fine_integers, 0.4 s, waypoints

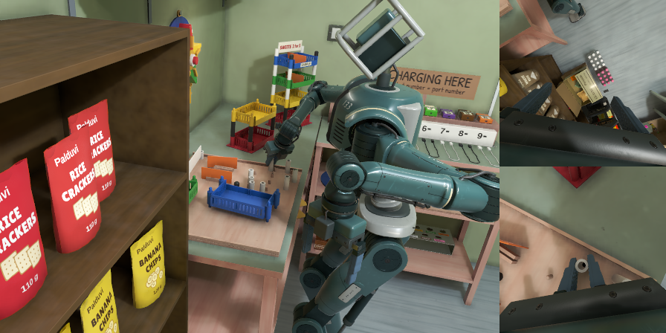R 377 -281 868, 33 -39 -86, -76 -65 1, 19. L 121 559 1044, 1 0 -100, -79 61 -1, 110. Base. Camera 156 1295 1580, 17 -89 -42, -97 -22 7
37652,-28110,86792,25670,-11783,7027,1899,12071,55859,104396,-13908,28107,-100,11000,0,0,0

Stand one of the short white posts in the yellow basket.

41319,-38094,96474,25672,-11791,7044,733,12068,55862,104396,-13907,28106,-101,11000,-9,-11,-1
